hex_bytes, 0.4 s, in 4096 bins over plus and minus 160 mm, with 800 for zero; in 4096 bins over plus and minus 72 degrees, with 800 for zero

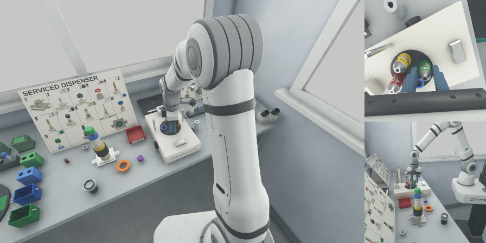R -43 575 522, 0 100 0, 11 0 -99, 30. Base. Camera 1525, 0 72 69, 100 0 0

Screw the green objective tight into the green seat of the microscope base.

7FD7FF8027FF7FF4A0BA7800800800
